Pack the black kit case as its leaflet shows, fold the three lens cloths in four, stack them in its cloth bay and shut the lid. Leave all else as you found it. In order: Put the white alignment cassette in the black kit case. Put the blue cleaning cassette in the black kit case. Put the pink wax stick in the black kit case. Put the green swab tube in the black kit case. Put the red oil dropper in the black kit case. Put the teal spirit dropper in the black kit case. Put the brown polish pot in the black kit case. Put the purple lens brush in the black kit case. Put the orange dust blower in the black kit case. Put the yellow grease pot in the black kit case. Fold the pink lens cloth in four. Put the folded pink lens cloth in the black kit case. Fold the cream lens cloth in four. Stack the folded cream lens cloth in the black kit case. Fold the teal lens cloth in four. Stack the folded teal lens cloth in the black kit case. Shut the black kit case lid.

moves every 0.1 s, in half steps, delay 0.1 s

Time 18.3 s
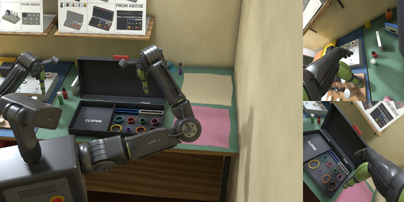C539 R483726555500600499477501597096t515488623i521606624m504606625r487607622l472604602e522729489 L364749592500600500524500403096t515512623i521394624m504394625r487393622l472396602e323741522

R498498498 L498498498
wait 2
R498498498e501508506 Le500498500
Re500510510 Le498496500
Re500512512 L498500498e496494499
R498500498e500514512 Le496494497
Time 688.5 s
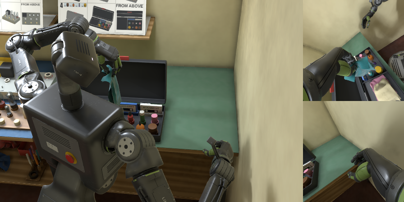C539 R546763496454557568583500556032t515523624i521571625m504571625r487571621l472573609e511743383 L448711556500600501401500514000t516457622i522442625m505443625r488448622l472445609e358689576

L425500510
L430500509
L432500509
L434502510
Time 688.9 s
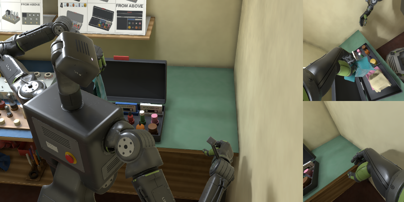C539 R546763496454557568583500556032t515523624i521571625m504571625r487571621l472573609e511743383 L432711558500600500401500514000t516457622i522442625m505443625r488448622l472445609e342693567

L436502510
L436502508
L436502508
L438502510
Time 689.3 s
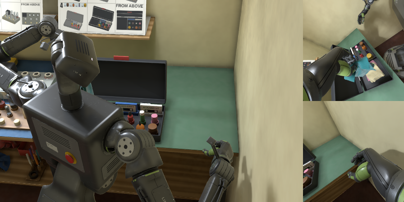C539 R546763496454557568583500556032t515523624i521571625m504571625r487571621l472573609e511743383 L418711560500600500401500514000t516457622i522442625m505443625r488448622l472445609e330695555

L440502511
L440504509
L442504509e469514451
Re500504500 L448508508e477516456
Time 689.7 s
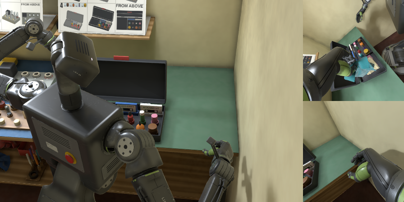C539 R546763496454557568583500556032t515523624i521571625m504571625r487571621l472573609e511743383 L404712561500600500401500514000t516457622i522442625m505443625r488448622l472445609e321697543

L454510507e481512456
L460514508e484508459
L467518507e487506466
L473520506e489508470
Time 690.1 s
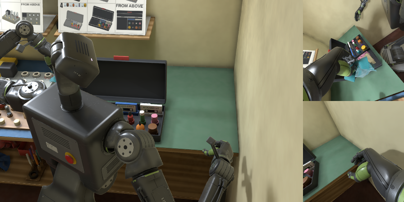C539 R546763496454557568583500556032t515523624i521571625m504571625r487571621l472573609e511743383 L394715563500600500401500514000t516457622i522442625m505443625r488448622l472445609e316699534

L477520504
L483522503
L489522504500498500500
L493522503
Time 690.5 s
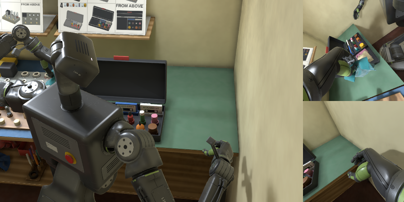C539 R546763496454557568583500556032t515523624i521571625m504571625r487571621l472573609e511743384 L390720563500600500401500514000t516457622i522442625m505443625r488448622l472445609e314701528

L498520502
L502518500
L504514501
L504508503
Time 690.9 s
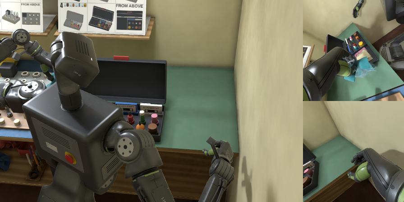C539 R546763496454557568583500556032t515523624i521571625m504571625r487571621l472573609e511743383 L389724563500600500401500513000t516457622i522442625m505443625r488448622l472445609e313701525

L504504503
L502502500
hold
hold
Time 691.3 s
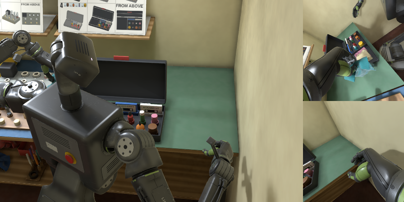C539 R546763496454557568583500556032t515523624i521571625m504571625r487571621l472573609e511743383 L389725563500600500401500513000t516457622i522442625m505443625r488448622l472445609e313701524

hold
hold
L502500502
L505500505
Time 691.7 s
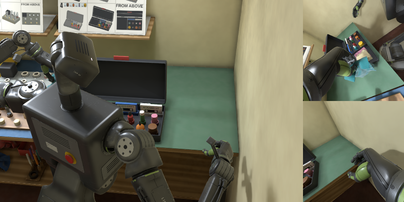C539 R546763496454557568583500556032t515523624i521571625m504571625r487571621l472573609e511743383 L389725563500600500401500513000t516457622i522442625m505443625r488448622l472445609e313701524

hold
L504500503
hold
hold
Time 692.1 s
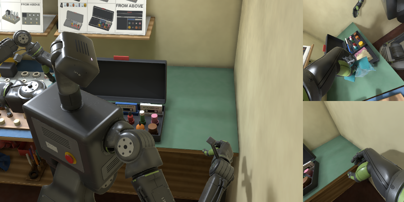C539 R546763496454557568583500556032t515523624i521571625m504571625r487571621l472573609e511743383 L390726564500600500401500513000t516457622i522442625m505443625r488448622l472445609e313701525

hold
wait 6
L506500501
L508500499
L514502498
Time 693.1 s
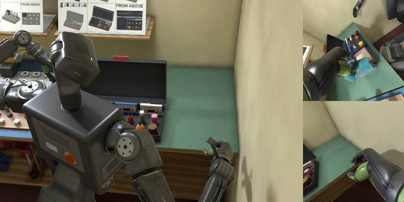C539 R546763496454557568583500556032t515523624i521571625m504571625r487571621l472573609e511743383 L390726564500600500401500513000t516457622i522442625m505443625r488448622l472445609e313701525

L521502495
L525502494
L527502494
L529504495
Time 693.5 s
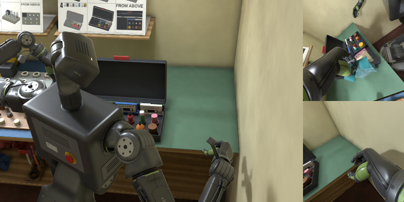C539 R546763496454557568583500556032t515523624i521571625m504571625r487571621l472573609e511743383 L394726562500600500401500513000t516457622i522442625m505443625r488448622l472445609e314700527

L531504495
L531504495
L529502496
L529502496
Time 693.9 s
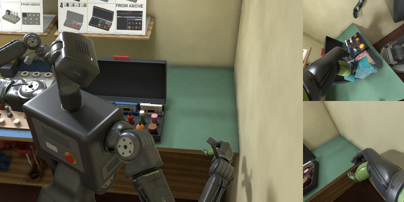C539 R546763496454557568583500556032t515523624i521571625m504571625r487571621l472573609e511743383 L401727561500600500401500513000t516457622i522442625m505443625r488448622l472445609e315699531

L529504496
L531504497
L529506496
L529508496
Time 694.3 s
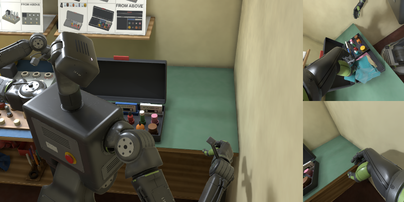C539 R546763496454557568583500556032t515523624i521571625m504571625r487571621l472573609e511743383 L407728560500600500401500513000t516457622i522442625m505443625r488448622l472445609e317698537

L529508496
L529508498
L527510496
L527510496
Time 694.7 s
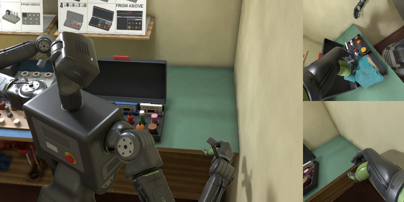C539 R546763496454557568583500556032t515523624i521571625m504571625r487571621l472573609e511743383 L413730559500600500401500513000t516457622i522442625m505443625r488448622l472445609e320698542

L529510496
L529508498
L527508498
L525508498
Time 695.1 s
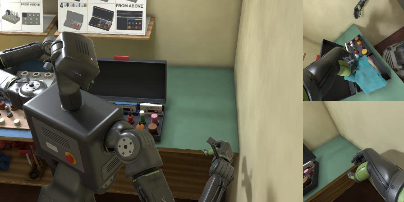C539 R546763496454557568583500556032t515523624i521571625m504571625r487571621l472573609e511743383 L419732558500600500401500513000t516457622i522442625m505443625r488448622l472445609e323697547

L523508498500502498500
L514504498
L508502499500500500500
L504500501
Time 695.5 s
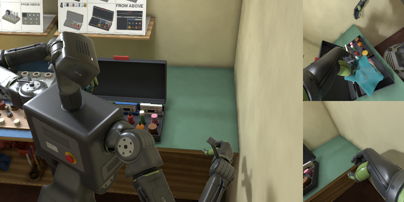C539 R546763496454557568583500556032t515523624i521571625m504571625r487571621l472573609e511743383 L423734558500600500401500514000t516457622i522442625m505443625r488448622l472445609e326697551

hold
hold
hold
hold
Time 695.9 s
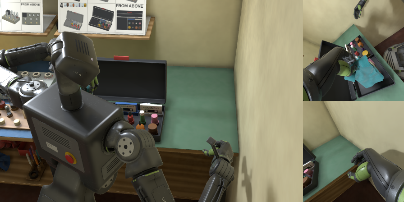C539 R546763496454557568583500556032t515523624i521571625m504571625r487571621l472573609e511743383 L423734558500600500401500514000t516457622i522442625m505443625r488448622l472445609e327697552

hold
L500498500
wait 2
L500500500
hold
L502502500
L506506499
L512512500
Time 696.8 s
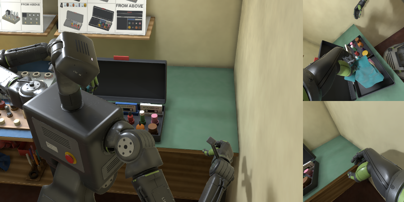C539 R546763496454557568583500556032t515523624i521571625m504571625r487571621l472573609e511743383 L423734558500600500401500514000t516457622i522442625m505443625r488448622l472445609e327697552

L516518499
L518522499
L520524499
L520524499
